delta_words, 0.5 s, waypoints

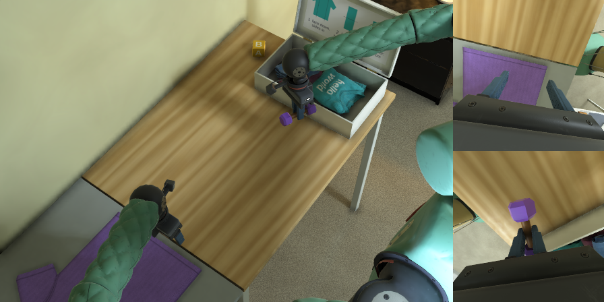R 167 1542 1236, 7 99 -12, -46 13 88, 15. L -220 1489 794, 11 98 14, 80 0 -60, 79. Base. Camera 1670, -3 81 58, 100 4 0

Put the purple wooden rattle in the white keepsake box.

R right 32 up 3 away 83 cw 33 close 6 L right 0 tipaway 0
